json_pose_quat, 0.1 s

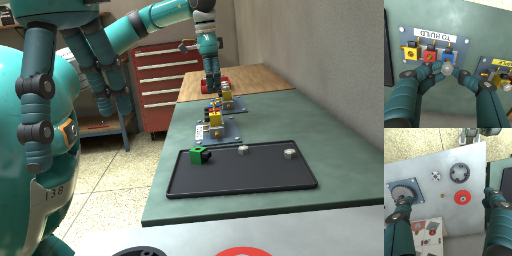R 408 -328 238, 0 0 -100, 0 100 0, 126, tips 0 -75 146, 12 74 147, -12 74 147. L 434 369 127, 0 0 -100, -26 97 0, 13, tips 0 15 144, 12 -17 146, -12 -12 145. Base. Camera 574 -616 317, -20 93 -30, 98 17 -13
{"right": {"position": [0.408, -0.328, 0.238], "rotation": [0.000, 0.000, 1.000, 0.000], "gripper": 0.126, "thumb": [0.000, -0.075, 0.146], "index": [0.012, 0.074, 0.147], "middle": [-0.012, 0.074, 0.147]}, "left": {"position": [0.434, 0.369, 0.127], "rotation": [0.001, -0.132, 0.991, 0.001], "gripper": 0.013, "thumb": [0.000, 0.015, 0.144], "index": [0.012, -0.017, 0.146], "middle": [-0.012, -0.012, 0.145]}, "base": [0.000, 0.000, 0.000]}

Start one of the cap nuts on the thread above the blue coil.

{"left": {"position": [0.434, 0.369, 0.109], "rotation": [0.001, -0.131, 0.991, 0.002], "gripper": 0.000, "thumb": [0.000, 0.003, 0.139], "index": [0.012, -0.002, 0.140], "middle": [-0.012, -0.007, 0.142]}}
